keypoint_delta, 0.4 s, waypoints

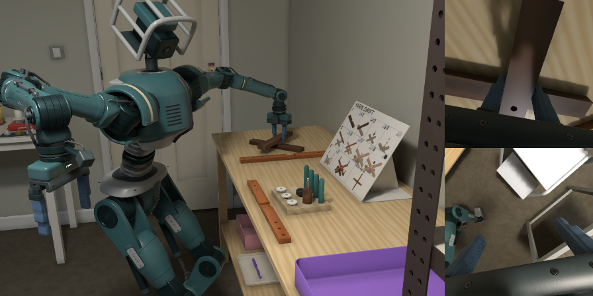R -322 384 794, 0 100 0, -36 0 -93, 110. L 256 618 2065, 1 100 0, 81 -1 -58, 39. Base. Camera 659, -1 31 95, 100 3 0

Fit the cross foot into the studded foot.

R500500500 L500501499491501507507501494
